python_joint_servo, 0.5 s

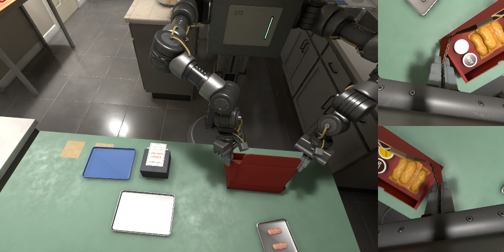R joints 96 13 -111 83 -54 -8 -65, 647 -68 170, 35 18 -92, 69 -71 13, 3. L joints 96 31 -111 90 -52 -7 -79, 648 206 171, 35 -18 -92, -71 -69 -13, 3. Torso joints 853. Base. Camera 984 -211 866, -58 -3 -81, -7 100 2
right.servo_j([1.672, 0.224, -1.936, 1.448, -0.949, -0.140, -1.142])
right.gripper.move(0.003)
left.servo_j([1.675, 0.546, -1.937, 1.563, -0.910, -0.114, -1.379])
left.gripper.move(0.003)
torso.move(0.853)
base.move(0.000, 0.000, 0.000)

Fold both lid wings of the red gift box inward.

right.servo_j([1.588, 0.129, -1.867, 1.584, -1.152, -0.549, -0.342])
right.gripper.move(0.005)
left.servo_j([1.585, 0.510, -1.863, 1.784, -1.029, -0.562, -0.595])
left.gripper.move(0.005)
